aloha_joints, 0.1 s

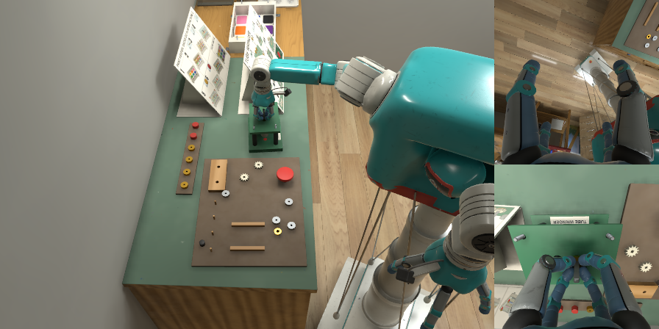R joints -52 17 66 93 54 -90 -57, -174 -647 124, -1 0 -100, 96 -27 -1, 11, tips 0 -12 122, 13 0 122, 0 13 122, -13 0 122. L joints 106 25 -65 79 -74 102 -11, 418 -6 507, 0 0 -100, 0 -100 0, 126, tips 0 73 123, 73 0 123, 0 -73 123, -73 0 123. Torso joints 663. Base. Camera 782 -120 1165, -53 -35 -77, -48 87 -6
[1.845, 0.440, -1.136, 1.382, -1.297, 1.781, -0.191, 1.00, 0.000, 0.073, 0.123, 0.073, 0.000, 0.123, 0.000, -0.073, 0.123, -0.073, 0.000, 0.123, -0.915, 0.304, 1.148, 1.629, 0.941, -1.572, -0.989, 0.09, 0.000, -0.012, 0.122, 0.013, 0.000, 0.122, 0.000, 0.013, 0.122, -0.013, 0.000, 0.122, 0.663, 0.000, 0.000, 0.000]

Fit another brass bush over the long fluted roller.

[1.845, 0.440, -1.136, 1.382, -1.297, 1.781, -0.191, 1.00, 0.000, 0.073, 0.123, 0.073, 0.000, 0.123, 0.000, -0.073, 0.123, -0.073, 0.000, 0.123, -0.916, 0.304, 1.146, 1.629, 0.941, -1.569, -1.002, 0.00, 0.000, -0.002, 0.116, -0.004, 0.000, 0.112, 0.000, -0.003, 0.112, 0.004, 0.000, 0.112, 0.663, 0.000, 0.000, 0.000]
